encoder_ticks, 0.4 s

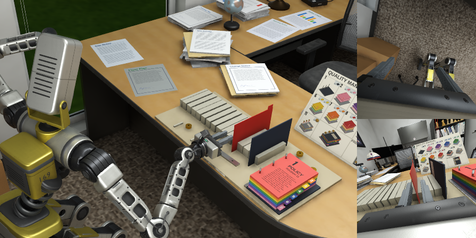R joints 9 45 4 119 2 -45 43, 546 -408 866, 97 -23 -2, -23 -97 -2, 22. L joints -3 115 29 117 -55 99 -143, 309 331 919, 0 0 -100, 0 -100 0, 110. Torso joints 182. Base. Camera -665 -1153 1972, 62 51 -59, 65 -76 2
2147,2558,2099,3405,2075,1533,2533,22,2019,3358,2377,3378,1417,3179,420,110,182,0,0,2048

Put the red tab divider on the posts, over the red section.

2216,2538,2034,3354,2038,1544,2530,22,2019,3358,2377,3378,1416,3178,420,110,182,0,0,2048
